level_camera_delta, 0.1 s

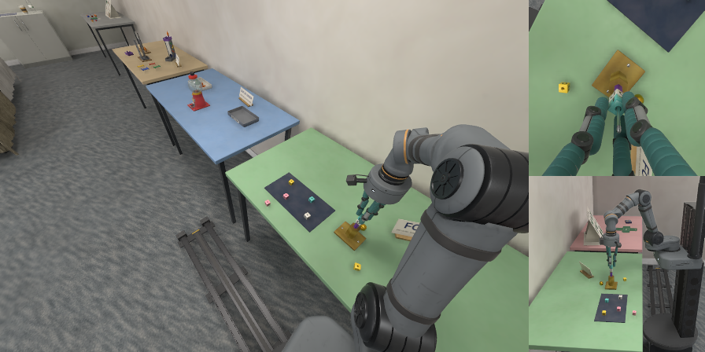R 332 583 352, 0 100 -1, -47 1 88, 22. Base. Camera 732, 0 74 68, 100 0 0

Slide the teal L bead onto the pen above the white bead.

R500501500500500500478
